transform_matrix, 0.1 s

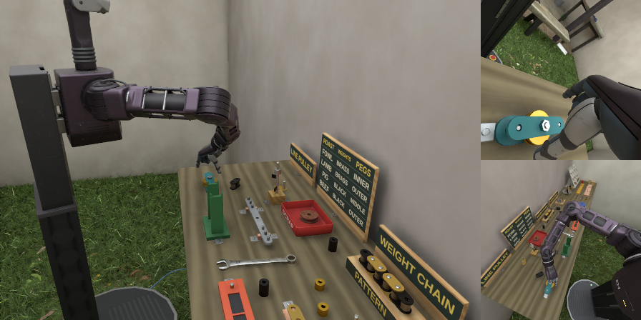R 409 -102 86, 17 17 -97, -54 84 5, 57, tips 14 -8 104, 13 88 104, 5 36 62, -8 34 56, -18 33 50. Base. Camera -107 -1163 593, 49 79 -37, 85 -53 0
matrix: -0.826 -0.537 0.169 0.409 -0.513 0.842 0.167 -0.102 -0.233 0.051 -0.971 0.086; gripper: 0.057; thumb: 0.014 -0.008 0.104; index: 0.013 0.088 0.104; middle: 0.005 0.036 0.062; ring: -0.008 0.034 0.056; little: -0.018 0.033 0.050
base: 0.000 0.000 0.000

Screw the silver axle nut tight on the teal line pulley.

matrix: -0.744 -0.621 0.247 0.402 -0.561 0.781 0.274 -0.112 -0.363 0.065 -0.929 0.102; gripper: 0.058; thumb: 0.013 -0.008 0.104; index: 0.013 0.087 0.104; little: -0.017 0.033 0.049
